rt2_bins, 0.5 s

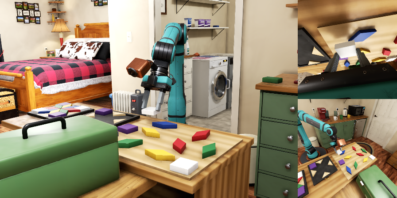R 601 378 968, 44 13 -89, -26 97 1, 53. Camera 1343 1218 1250, -64 -74 -22, -75 66 -2

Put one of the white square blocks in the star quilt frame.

0 134 40 118 128 129 120 155
